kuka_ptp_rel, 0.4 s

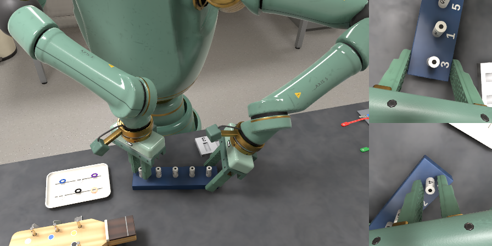R joints 103 -22 -111 65 -104 84 -105, 429 169 41, 0 0 -100, -25 -97 0, 21. L joints 44 91 -64 127 104 -46 -28, 368 313 20, 19 -46 -87, -92 -39 0, 54. Torso joints 243. Camera 864 448 663, -68 -27 -69, -37 93 0

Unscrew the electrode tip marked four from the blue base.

R: PTP_REL {A1 -1.24, A2 0.27, A3 1.70, A4 -0.22, A5 -2.82, A6 1.93, A7 44.63}
L: GRIP(44.0)
